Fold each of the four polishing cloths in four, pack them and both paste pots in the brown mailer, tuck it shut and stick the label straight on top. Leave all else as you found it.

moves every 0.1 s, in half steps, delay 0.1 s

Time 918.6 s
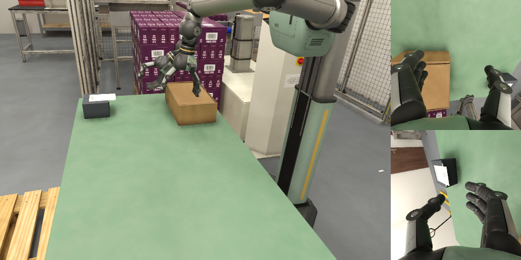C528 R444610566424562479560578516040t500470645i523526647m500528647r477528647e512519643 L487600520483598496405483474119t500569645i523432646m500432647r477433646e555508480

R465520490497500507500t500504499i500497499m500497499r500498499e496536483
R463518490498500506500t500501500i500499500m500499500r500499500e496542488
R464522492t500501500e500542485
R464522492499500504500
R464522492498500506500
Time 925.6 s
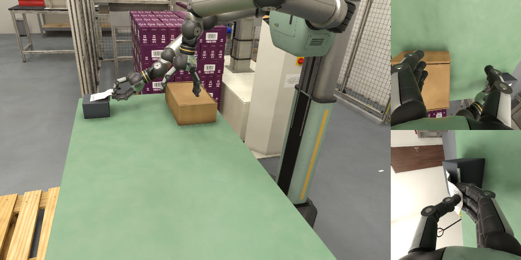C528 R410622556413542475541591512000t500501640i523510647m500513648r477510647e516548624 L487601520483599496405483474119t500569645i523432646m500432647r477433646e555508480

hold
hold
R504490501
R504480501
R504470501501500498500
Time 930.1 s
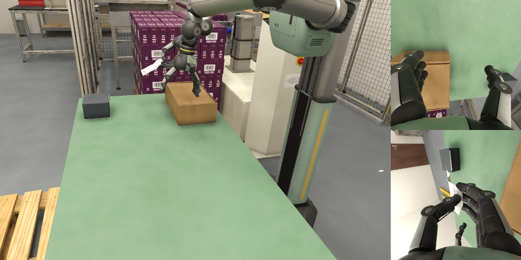C528 R467586562426563478560578518000t500501640i523510647m500513648r477510647e513517648 L487601520483599496405483474119t500569645i523432646m500432647r477433646e555509480

R537498504501500496500e500492489
R537498504e501482486
R539498505501500498500e504468484
R539498505501500498500e506462481
R539498505e507460477
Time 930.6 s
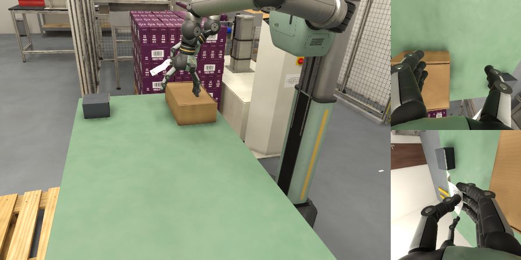C528 R477586564427565478562576519000t500501640i523510647m500513648r477510647e513511645 L487601520483599496405483474119t500569645i523432646m500432647r477433646e555509480

R539498505501500496500e509458478
R539500505e509462478
R531500504e508468480
R522498504501500498500e508478486
R512498503e504490495
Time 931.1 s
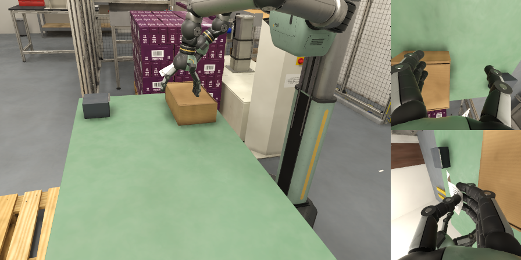C528 R486586565428566479563575519000t500501640i523510647m500513648r477510647e516501638 L487601520483599496405483474119t500569645i523432646m500432647r477433646e555508480

hold
R504498501
hold
hold
R506502500e500500496 L500498504
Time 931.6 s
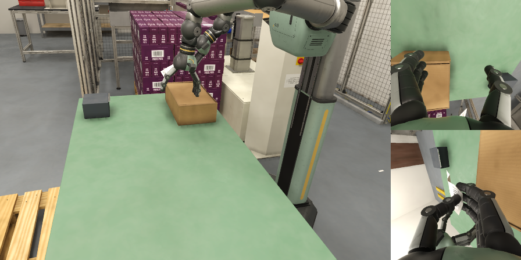C528 R488586565429567479564574519000t500501640i523510647m500513648r477510647e516499637 L487601520483599496405483474119t500569645i523432646m500432647r477433646e555509480

R512504503e504490491 L497498507
R517508505e505488487 L495500513
R519512506e504490484 L494500515
R519512506e503490482 L493500517
R521514506e504492480 L493500517500498500500
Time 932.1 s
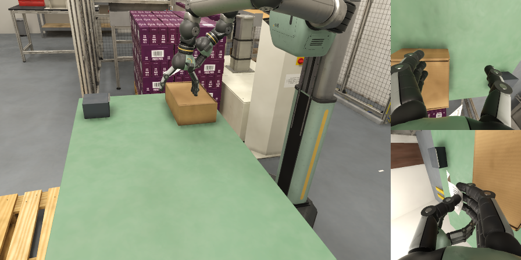C528 R491589566429567479564574519000t500501640i523510647m500513648r477510647e518495633 L485601523483599496405483474119t500569645i523432646m500432647r477433646e553509483

R521514506e504496480 L493502517
R519514506e506492481 L493500517
R519514506 L493500517
R519514506 L493502517
R519516507 L493502517
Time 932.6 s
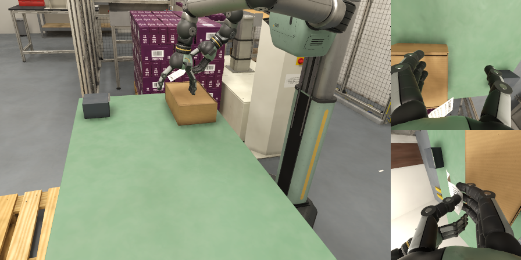C528 R496593568429567479564574519000t500501640i523510647m500513648r477510647e519494627 L483602527484599495405483473119t500569645i523432646m500432647r477433646e551510487

R517518507500502500500 L493502519
R517518505e499508480 L493502517499498502500
R517516505e503502477 L496504516
R518516503e505498476 L495504517500500500500
R517518505e505500476 L495502517
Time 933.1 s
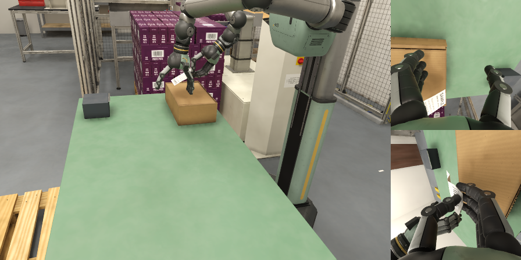C528 R500598569428567479564575519000t500501640i523510647m500513648r477510647e520496620 L480603532483599495405483473119t500569645i523432646m500432647r477433646e548511492

R517518505e501506481 L496502516
R516518504e497512486 L495504517
R516520504e496514488 L495506517
R515520506 L495506517
R513520505 L496504516
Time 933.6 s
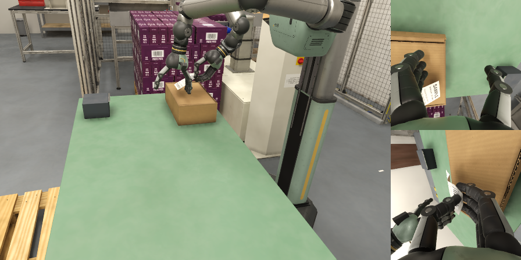C528 R503603570428567479564574519000t500501640i523510647m500513648r477510647e520498615 L478605536484599495405483473119t500569645i523432646m500432647r477433646e547512496

R512518503 L497504514
R512516503501500498500 L499504514
R509510504 L500502511
L500500504
R504502501
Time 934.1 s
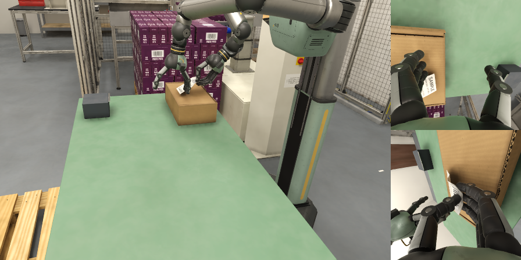C528 R505607571429567480565574519000t500501640i523510647m500513648r477510647e520502611 L477606539484599495405483473119t500569645i523432646m500432647r477433646e545513500

hold
hold
hold
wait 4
R504502500 L501498507
L499500513
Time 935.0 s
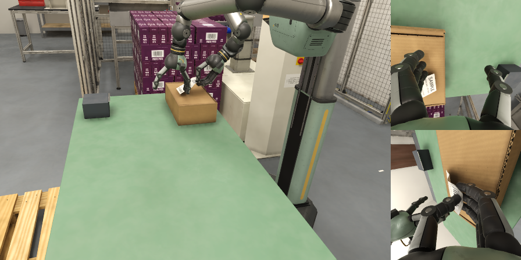C528 R505608571429567480565574519000t500501640i523510647m500513648r477510647e520502611 L477606539484599495405483473119t500569645i523432646m500432647r477433646e545513500

R502504501 L498500516
R502506501 L496500520
R504506501 L497500523
R504504501 L497502525
R504506500 L497502523
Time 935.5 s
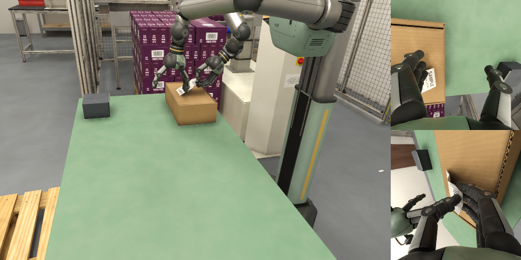C528 R505609571429567480565574519000t500501640i523510647m500513648r477510647e520504611 L476606543484599495405483473119t500569645i523432646m500432647r477433646e544514504

R504506500 L497502523
R504506500499500502500 L496502522
R506506502 L496504520
R507506503 L498504521
R506504502 L497504523
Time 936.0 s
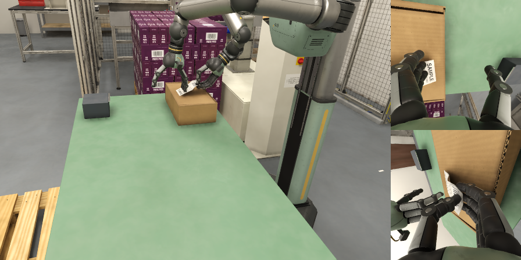C528 R505611571428567480564575519000t500501640i523510647m500513648r477510647e520506609 L474608550484599495405483473119t500569645i523432646m500432647r477433646e542516511

R506504500e504498489 L497504523
R506506500e509494482 L496504522
R508506501e509496482 L496506520
R508506501e509496484 L496506520
R506504500499500502500e505500487 L498506521
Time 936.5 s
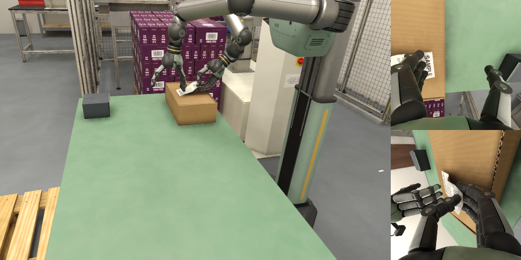C528 R506613571428566480564575519000t500501640i523510647m500513648r477510647e522505604 L472610556484599495405483473119t500569645i523432646m500432647r477433646e541518518

R504506501e500508496 L499508519
R506504502e497510501 L498506516
R506502502e500504500 L499504513
R504500500
hold
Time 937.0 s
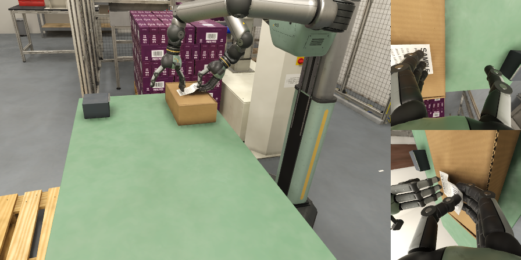C528 R507615571428566479563575518000t500501640i523510647m500513648r477510647e523506602 L471612560484599495405483473119t500569645i523432646m500432647r477433646e541520522

L503496499
hold
hold
L502500501
L503502499
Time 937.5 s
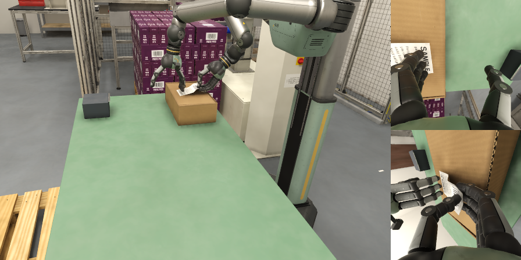C528 R507615571428566479563575518000t500501640i523510647m500513648r477510647e523506602 L471611560484599495405483473119t500569645i523432646m500432647r477433646e541520522

L504506500
L503508499
L503508499
L503508499
L504508500
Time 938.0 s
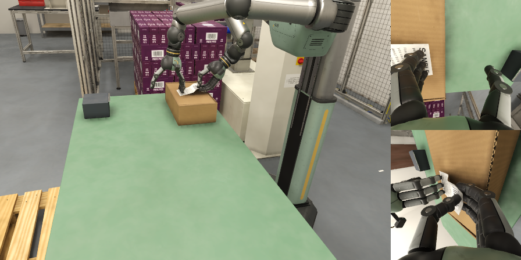C528 R507615571428566479563575518000t500501640i523510647m500513648r477510647e523506602 L471614560484599495405483473119t500569645i523432646m500432647r477433646e541521523

L504508500
L504506500
L504506500
hold
hold
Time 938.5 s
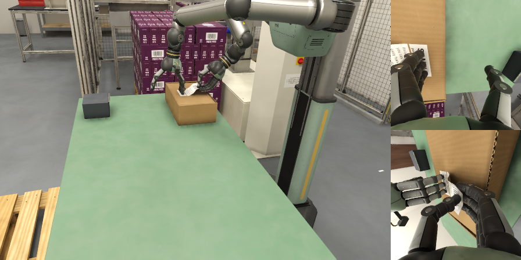C528 R507615571428566479563575518000t500501640i523510647m500513648r477510647e523506602 L471615560484599496405484473119t500569645i523432646m500432647r477433646e541522523

Rt500502499m500498499
Rt500499500m500499500 Lr500499501
R504494501i500501500m500501500r500501500
hold
R508496501t500499500i500502500m500501500r500502500
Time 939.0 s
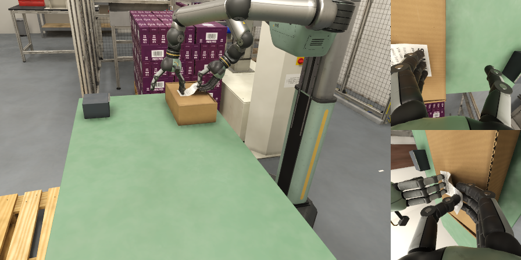C528 R507614571428566479563575518000t500500640i523510647m500514648r477511647e523506602 L471615560484599496405484473120t500570645i523432646m500432647r477432647e541522523

R514496503501500498500t500498500i500502500m500501500r500502500
R522496504501500496500t500494501i500505500m500505499r500505500
R527494507502500494500t500486503i500508500m500508498r500508500 Lr500502500
R529492509501500492500t500482504i500510500m500511498r500510500 L501502498r500504501
R526490510501500492500t500484503i500507499m500510497r500507499 Li500501501r500505501
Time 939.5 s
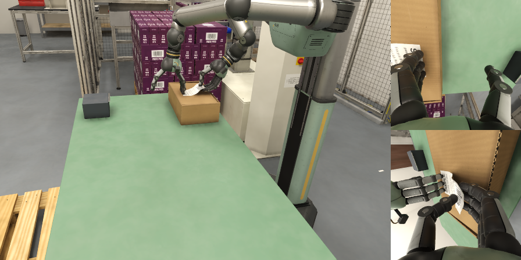C528 R511613573430569480566573519013t500489642i523518647m500520647r477518647e523504602 L471615560485599496405484473122t500569645i523431646m500430646r477429646e541522523

R523490513503500493500t500488503i500504500m500508498r500503500 Lm500503501r500505501
R517490516504500491500i500501500 Lr500505501
R514488514502500490500t500496501m500502500 Li500502501m500503501r500505501
R511488515502500490500m500499500 Lm500503501
R508488518503500493500 Lr500504501
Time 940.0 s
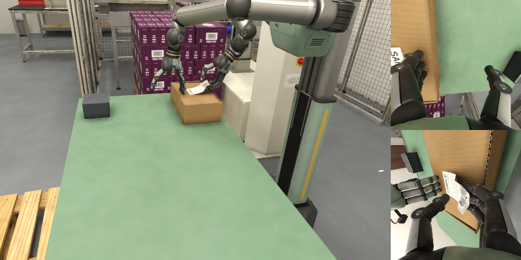C528 R515611576436574482571567520032t500478645i523521647m500528645r477522647e522501607 L471615560485599496405484473121t500570645i523431647m500431646r477431646e541522523

R507486520503500493500m500498501 Li500502500r500504501
R507486520504500491500m500497501 Lm500504501
R504486521503500493500m500497501 Li500503501
R502486522503500493500 Lr500504502
R501486520501500492500m500498501
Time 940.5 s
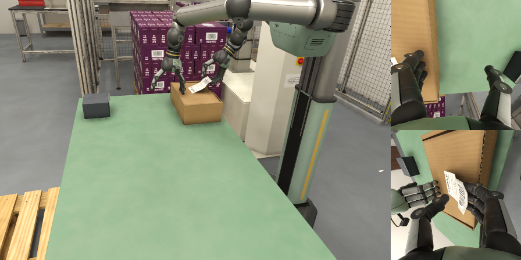C528 R517608582441579484576561522029t500478645i523521647m500524646r477522647e520496619 L471615560485599496405484473120t500570645i523432647m500431646r477432646e541522523

R499488514500500494500m500498500
R500492511501500496500e500490528 Li500502500m500503501
Re501490513
R502498501m500499500 Lm500502501r500505501
hold
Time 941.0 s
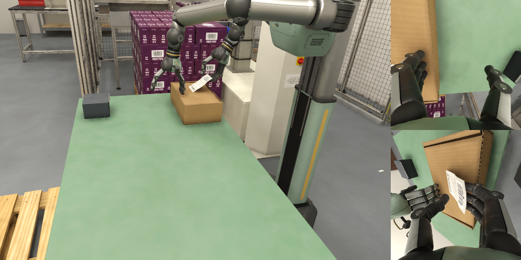C528 R516606585445582484579557523027t500478645i523521647m500522647r477522647e520492628 L471615560485599496405484473119t500569645i523433647m500433647r477432647e541522523

Li500499500
hold
hold
Rm500501500 Li500499500m500501500
R501500498
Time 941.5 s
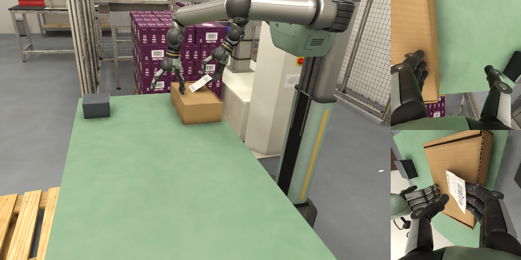C528 R516606585445582484579557522026t500478645i523521647m500522647r477522647e520492628 L471615560485599496405484473119t500569645i523433647m500433647r477433647e541522523

Lr500503501
hold
R503498499
hold
R503496499 L501500498
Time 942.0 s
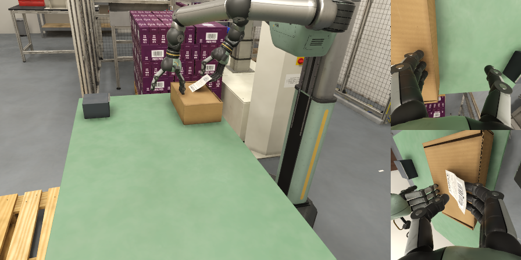C528 R516606585445582484579557522027t500478645i523521647m500522647r477522647e520492628 L471615560485599496405484473119t500569645i523432647m500433647r477432647e541522523

R501490496 L501494498
R500482496 L503486499
R500476494m500501500 L502476501m500499500r500501500
R498478488 L503470499500500500500r500498500
R494486483 L503470499501500496500r500497499
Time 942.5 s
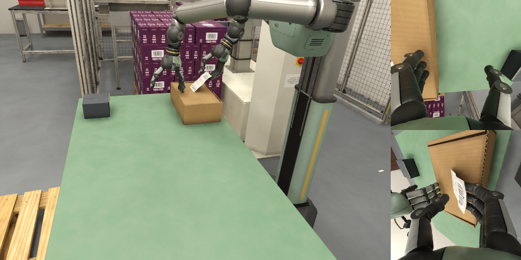C528 R515602584445582484579557522028t500478645i523521647m500523647r477522647e521489629 L471612560484599495405483473119t500569645i523432647m500433647r477435647e541521522

R487492478 L497472497500500494500
R484496476 L494476498502500490500
R483498478 L494480498504500491500
R484498481 L497486497502500494500e503500536
R484498481m500499500 L499490497501500496500e501500529
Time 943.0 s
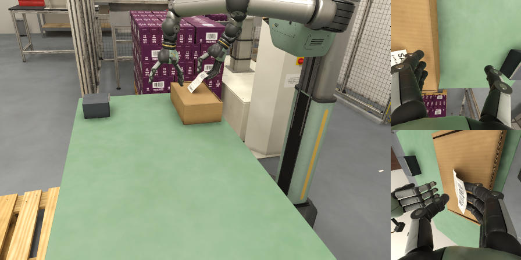C528 R511601578445582484579557522028t500478645i523521647m500523647r477522647e521489630 L469606560491600497404490473119t500569645i523432647m500432647r477432647e541518528

R485498479 Le501500518
R483498478
R482498480
R482498480
R482498480
